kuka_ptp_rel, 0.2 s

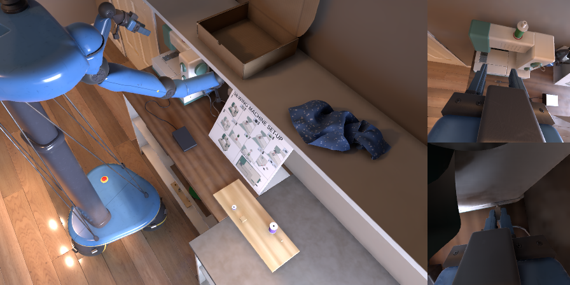R joints 17 40 36 31 -75 -93, 656 -273 839, 18 46 -87, 93 -36 0, 13. L joints -19 21 126 2 -102 -2, 576 40 1160, 66 -25 -71, -36 -93 0, 50. Torso joints 737. Base. Camera -402 -1063 2168, 48 34 -81, 57 -82 0

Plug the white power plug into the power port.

R: PTP_REL {A1 -0.41, A2 0.12, A3 -0.24, A4 0.01, A5 0.29, A6 0.29}
R: GRIP(0.2)
L: PTP_REL {A1 0.08, A2 0.00, A3 -0.04, A4 0.07, A5 0.03, A6 -0.02}
